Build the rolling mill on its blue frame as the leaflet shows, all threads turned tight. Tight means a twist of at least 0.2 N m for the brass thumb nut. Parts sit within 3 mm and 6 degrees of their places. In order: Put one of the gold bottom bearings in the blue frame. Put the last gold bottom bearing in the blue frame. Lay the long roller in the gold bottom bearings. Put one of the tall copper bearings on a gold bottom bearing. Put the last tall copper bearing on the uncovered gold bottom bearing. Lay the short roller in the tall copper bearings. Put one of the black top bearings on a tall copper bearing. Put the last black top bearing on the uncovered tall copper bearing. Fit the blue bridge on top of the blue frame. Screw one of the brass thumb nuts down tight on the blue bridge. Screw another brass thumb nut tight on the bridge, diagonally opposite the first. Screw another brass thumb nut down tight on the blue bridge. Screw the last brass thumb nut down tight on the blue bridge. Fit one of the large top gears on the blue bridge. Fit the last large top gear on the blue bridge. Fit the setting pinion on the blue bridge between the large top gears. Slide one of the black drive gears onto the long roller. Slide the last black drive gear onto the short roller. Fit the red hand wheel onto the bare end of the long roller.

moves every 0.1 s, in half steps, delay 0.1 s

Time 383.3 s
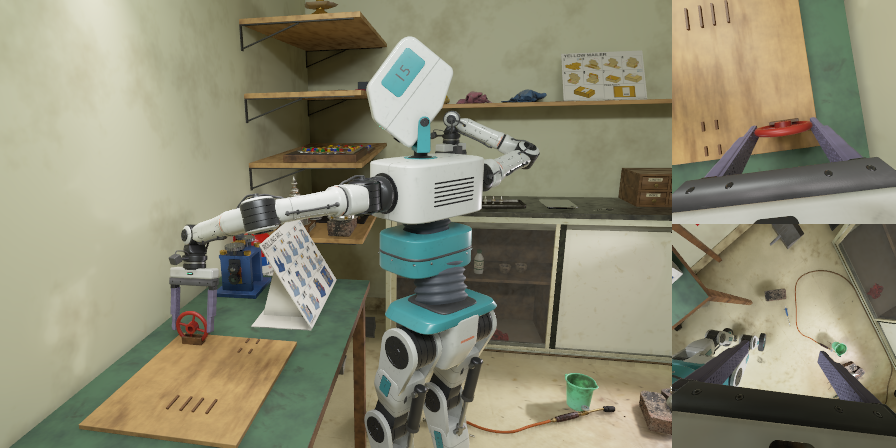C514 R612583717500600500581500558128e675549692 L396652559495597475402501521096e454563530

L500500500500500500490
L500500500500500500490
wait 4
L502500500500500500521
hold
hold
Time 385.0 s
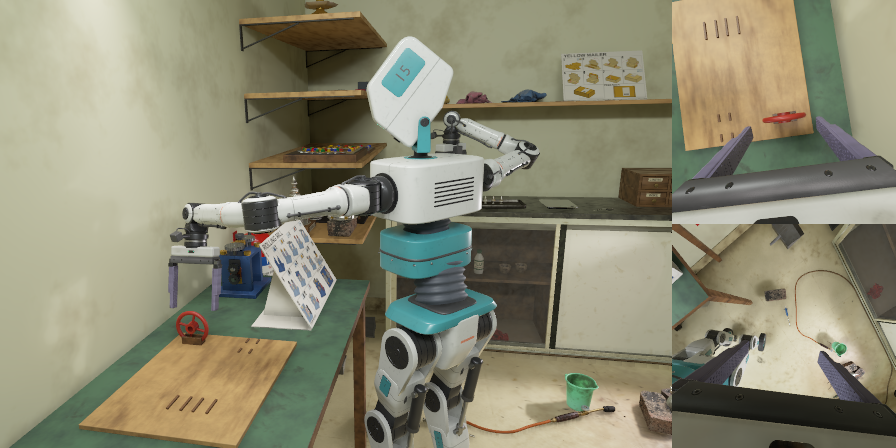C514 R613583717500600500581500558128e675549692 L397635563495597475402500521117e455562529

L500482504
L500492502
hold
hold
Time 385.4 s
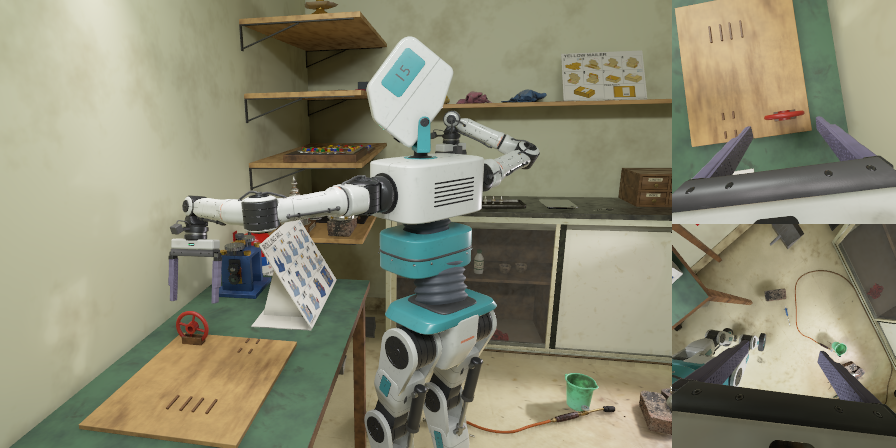C514 R612583717500600500581500558128e675549692 L397632564495597475402501521117e454562529

L500500500
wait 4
L498514496500500502500
L496530492
L496546488
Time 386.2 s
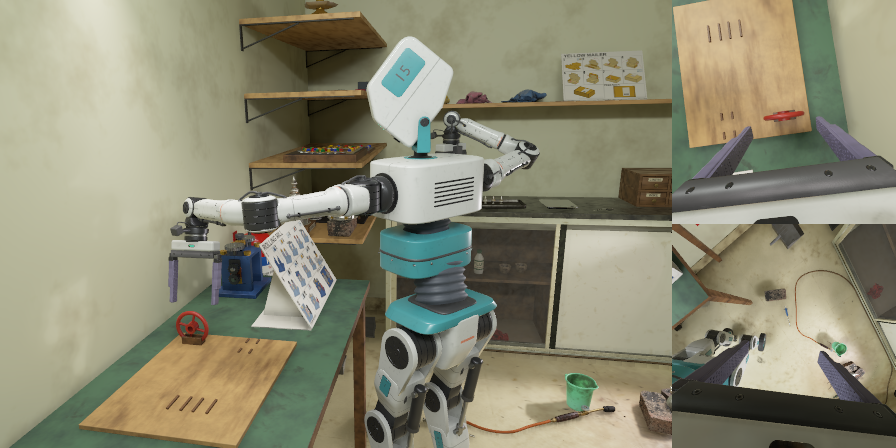C514 R613583717500600500581500558128e675549692 L397636563495597475402500521117e455562529

L496556486
L496558484
L498556484
L498544488
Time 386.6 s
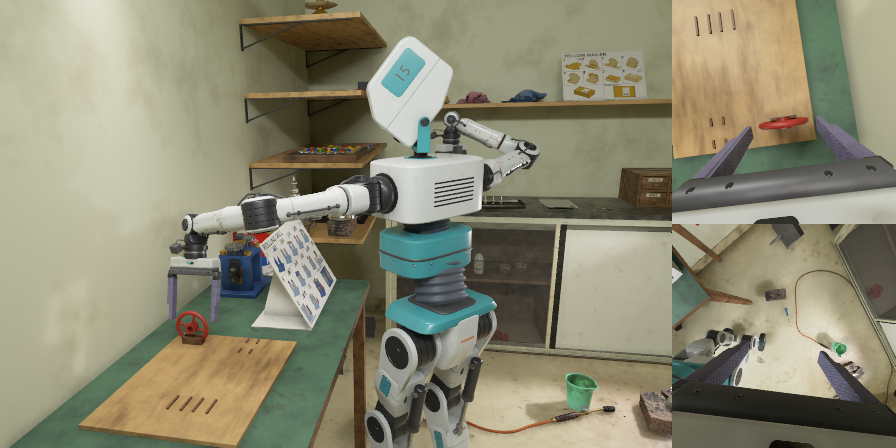C514 R612583717500600500581500558128e675549692 L396647560495597475402500520117e454563529

L498530494
L500514496
hold
hold
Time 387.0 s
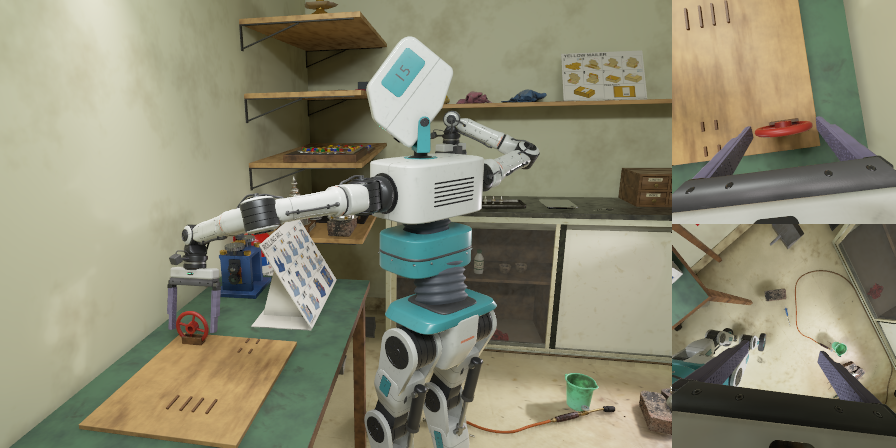C514 R612583717500600500581500558128e675549692 L396652559495597475402500521117e454563530

L500500500498500500460
L498500502498500500460
L500500502500500500460
hold
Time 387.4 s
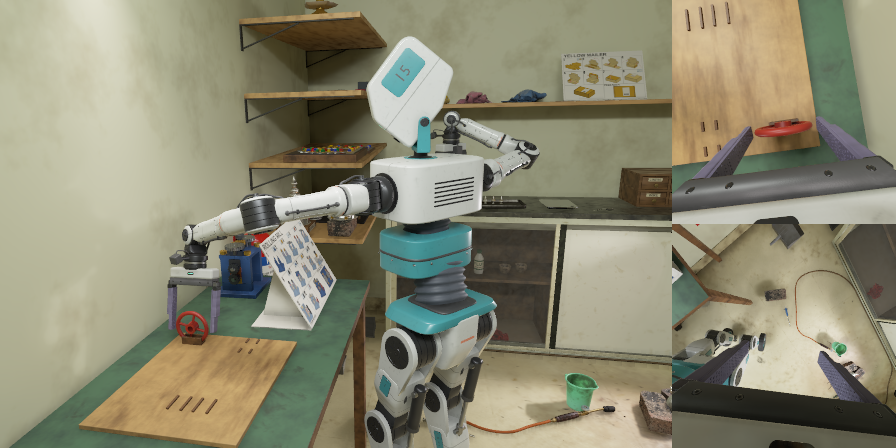C514 R612583717500600500581500558128e675549692 L396652559495596474402500521116e454563530

L500500498500500500460
L500500498500500500460
L500500498500500500490
L500500500500500500490
L500500500500500500490
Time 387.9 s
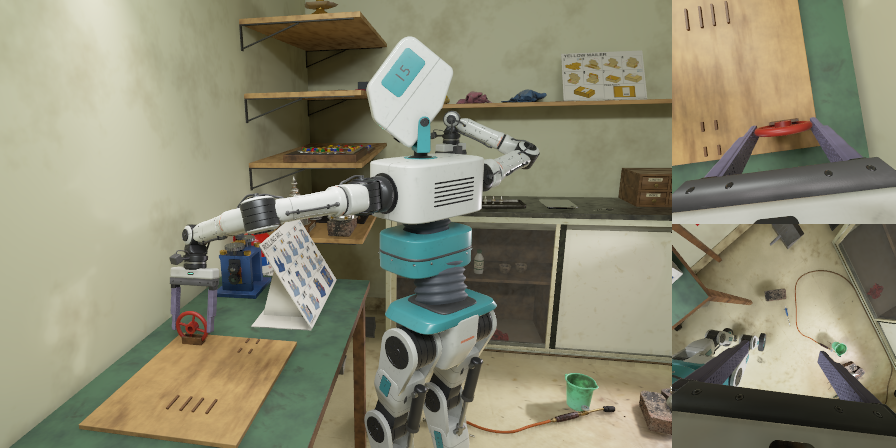C514 R612583717500600500581500558128e675549692 L396652559494597474402500521096e454563530

hold
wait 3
L500500500500500500521
hold
hold
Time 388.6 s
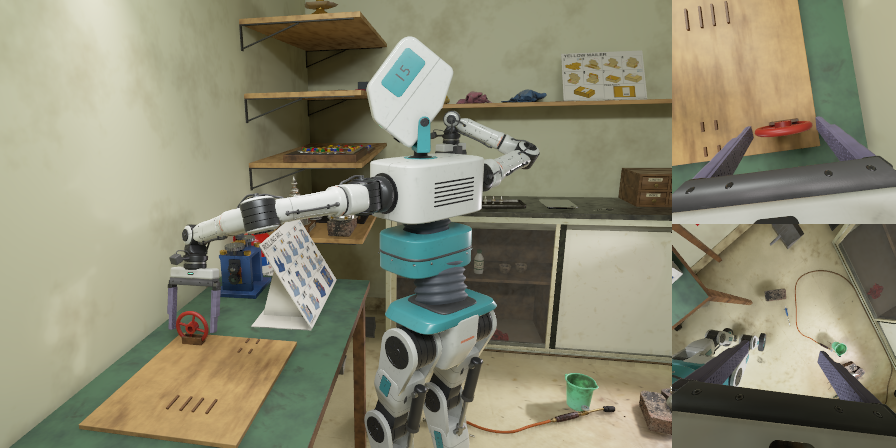C514 R612583717500600500581500558128e675549692 L396652559494597474402500521117e454563530

hold
L500490502
L502470508
L504448514
L504428520
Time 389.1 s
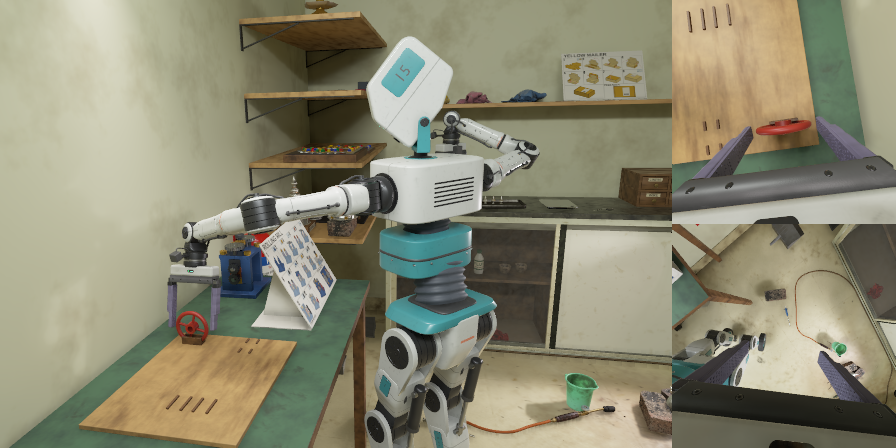C514 R612583717500600500581500558128e675549692 L396648560494597475402500521117e455562529

L504428520
L502446514
L500468508
L500482506
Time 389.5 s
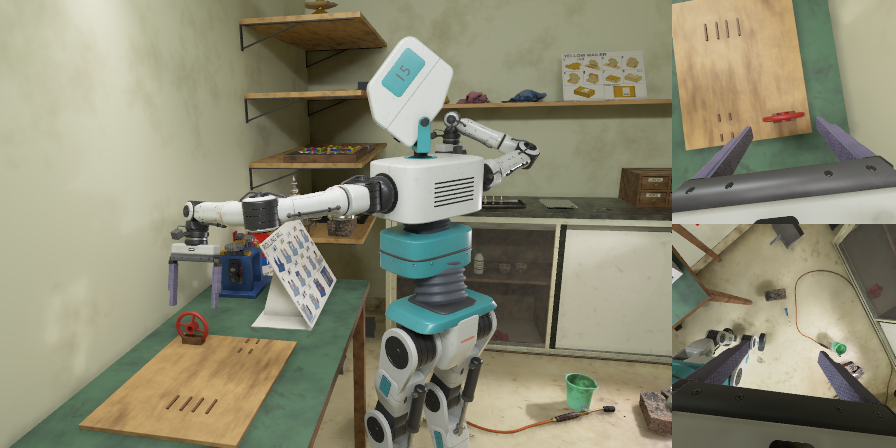C514 R613583717500600500581500558128e675549692 L397634563494597475402499521117e455562529

L502492502
hold
L500500500
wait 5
L500514496
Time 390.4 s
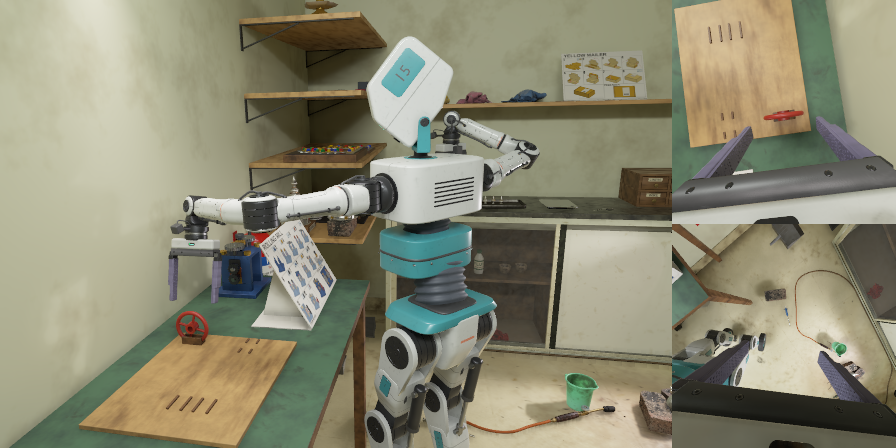C514 R612583717500600500581500558128e675549692 L397632564494597474402500521117e454562529

L498530492
L496546486
L496554486
L498558484
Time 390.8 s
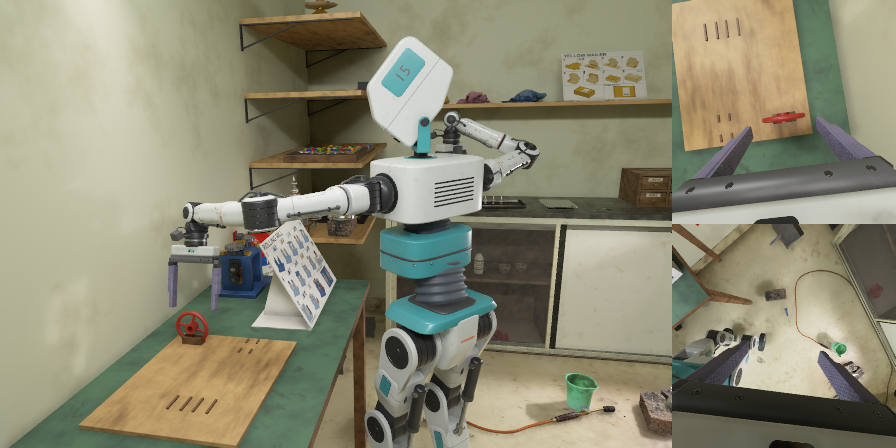C514 R612583717500600500581500558128e675549692 L397638562494596474402500521117e454562529

L498556486
L498544488
L498530492
L500514496
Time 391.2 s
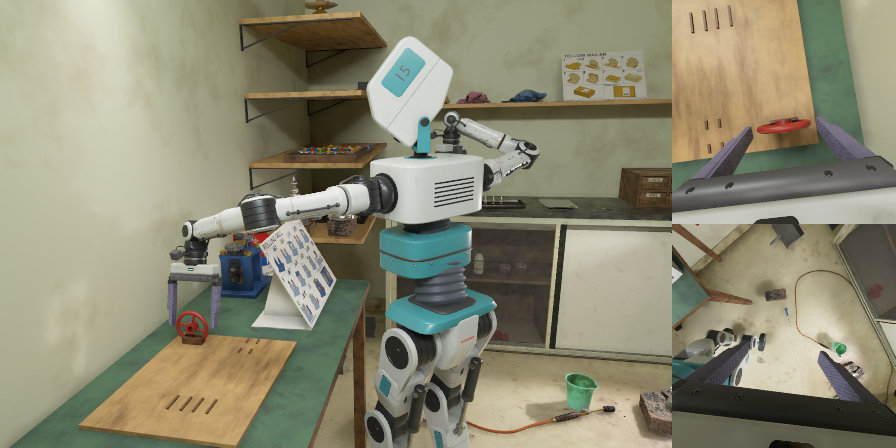C514 R612583717500600500581500558128e675549692 L396650559494596474402500521117e454563530

L500504500
hold
L500500500500498500460
L500500500500498500460
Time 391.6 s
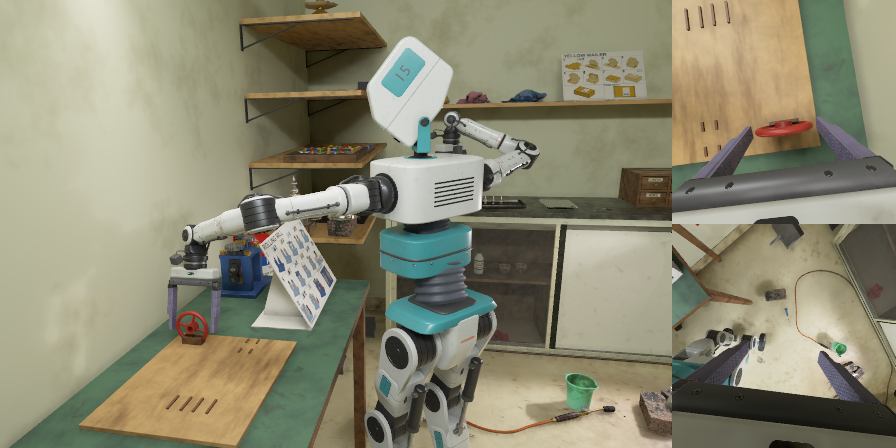C514 R612583717500600500581500558128e675549692 L396652559494597474402500520117e454563530

L500498500500500500460
hold
L498500500500500500460
L500500500500500500490
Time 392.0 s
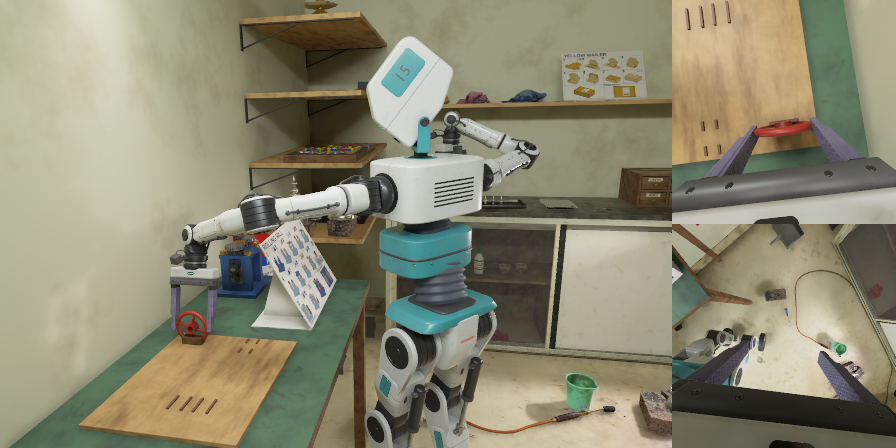C514 R612583717500600500581500558128e675549692 L396652559495597474402500520096e454563530

L500500500500500500490
L500500500500500500490
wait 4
L500500500500500500521
hold
